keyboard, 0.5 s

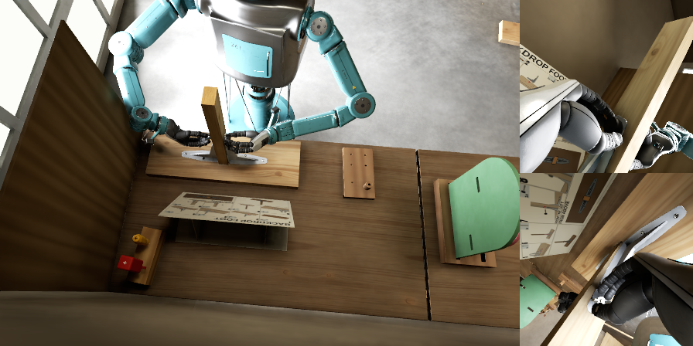R -182 1073 508, 98 -17 -8, 17 98 -3, 17, tips 15 31 124, 21 63 125, 5 62 125. L -96 1074 504, -99 -3 11, 8 43 90, 22, tips 15 -27 124, 21 -65 125, 4 -62 126. Base. Camera 1294, 1 94 33, 100 -1 0

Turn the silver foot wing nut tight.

R> a12 r5 w4 k61 j5 middle 0 2 0 L> x15
